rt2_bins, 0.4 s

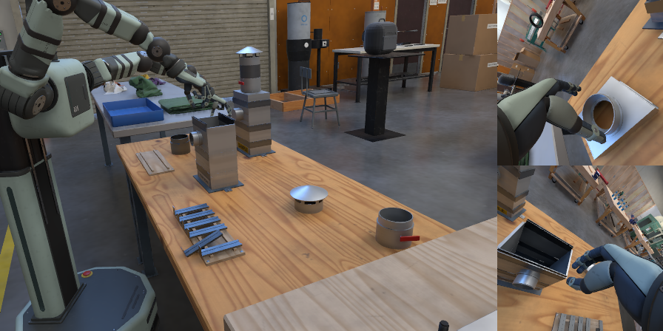R 525 -41 296, 1 10 -100, 99 11 2, 16, tips 12 25 104, 19 53 105, 5 54 105, -9 34 55. L 526 654 102, -3 6 -100, -91 -40 0, 81, tips 12 10 103, 20 -88 105, 6 -89 105, -8 -34 56. Base. Camera 711 -1235 521, -3 94 -34, 100 1 -4

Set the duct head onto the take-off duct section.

0 128 128 128 128 128 128 203 128 128 128 128 128 128 128 128 128 128 128 128 125 129 102 128 128 129 0 128 128 128 128 128 128 128 128 128 128 128 128 128 128 128
